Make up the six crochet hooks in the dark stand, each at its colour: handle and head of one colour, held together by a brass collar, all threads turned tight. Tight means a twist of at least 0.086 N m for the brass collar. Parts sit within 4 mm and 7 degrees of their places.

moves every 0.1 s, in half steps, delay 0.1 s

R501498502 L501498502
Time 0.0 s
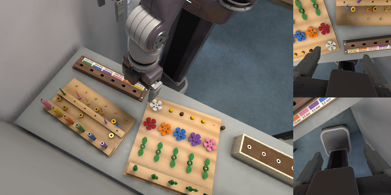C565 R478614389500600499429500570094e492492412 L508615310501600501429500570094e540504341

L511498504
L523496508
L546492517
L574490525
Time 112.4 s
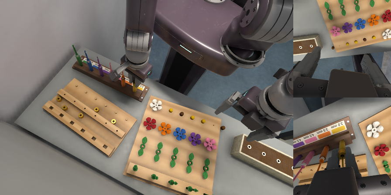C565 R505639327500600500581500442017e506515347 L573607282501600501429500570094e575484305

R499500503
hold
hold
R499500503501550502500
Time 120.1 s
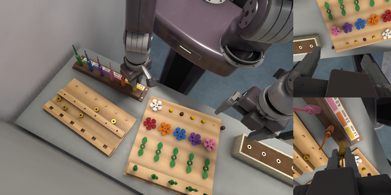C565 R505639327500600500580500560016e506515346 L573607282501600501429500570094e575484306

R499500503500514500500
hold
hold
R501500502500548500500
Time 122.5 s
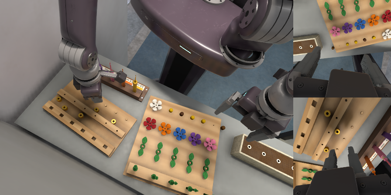C565 R468639307501600501470500595028e483523340 L573607282500600500429500570094e575484306

R414578456496418502500
R435568469496418502500
R460554482496424502500
R482530493497450503500
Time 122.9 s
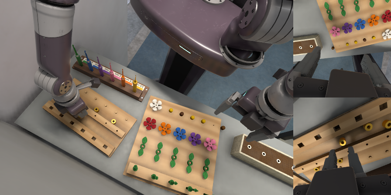C565 R454653300501600500423501564028e474540335 L573607281501600501429500570094e575484306

R495510498499480503500
hold
hold
R500510500
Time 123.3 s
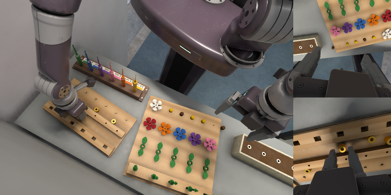C565 R454654299500600500418500557028e474541335 L573607282501600501429500570094e575484306

R500518500
R501522502
R501520502
R501518502
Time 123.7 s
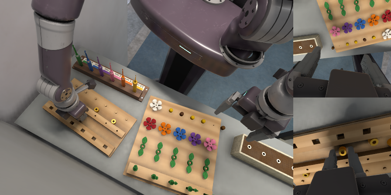C565 R454659299500600500418500557028e474545334 L573607282501600501429500570094e575484306

R501514502
hold
hold
hold
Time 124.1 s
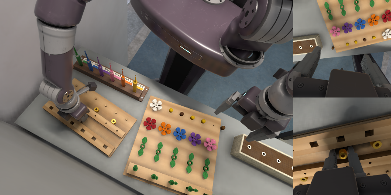C565 R454661299500600500418500557028e473547334 L573607282501600501429500570094e575484306

R501498502500502500472
hold
hold
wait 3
R501476502498498501500
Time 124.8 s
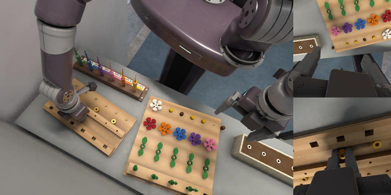C565 R454661299500600500418500558017e473547334 L573607282501600501429500570094e575484306

R502450506498490501500
R509430511500452500500
R519424518502414499500
R528426525502392499500
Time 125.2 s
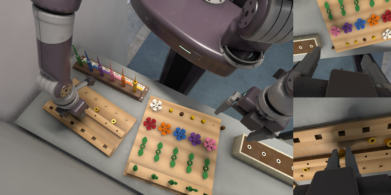C565 R455650300499600499407500538017e476535337 L573607282501600501429500570094e575484306

R536434534501388497500
R544442542501388497500
R549446544502388499500
R555452548500386500500
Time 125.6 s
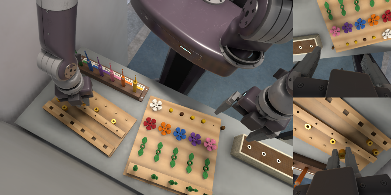C565 R463637307500600499408500460017e482521343 L573607282501600501429500570094e575484305

R557458552501386497500
R557462552501388497500
R557462552502388499500
R559462551500388500500
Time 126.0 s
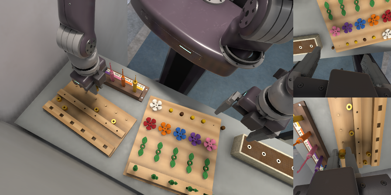C565 R474629317500600499465499406017e490510350 L573607282501600501429500570094e575484305

R559464551501388497500
R560464553501386497500
R557468552501386497500
R550482546502388499500
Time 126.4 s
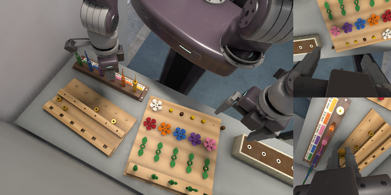C565 R487621327500600499544500410017e498502359 L573607282501600501429500570094e575484305

R539498535502396499500
R522502521501432497500
R508500508499474498500
R499500503
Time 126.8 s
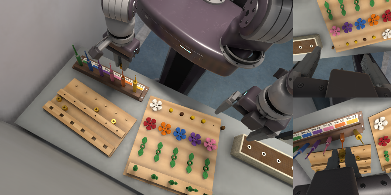C565 R493620333500600500587500451017e501500361 L573607282501600501429500570094e575484305

R498500501500500500500
hold
R499506503
R498516501500502500500
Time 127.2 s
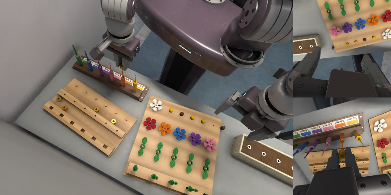C565 R493621333500600500587500451017e500500361 L573607282501600501429500570094e575484305

R498520501
R500524500
R500534500e495528483 Le499500498
R501546502
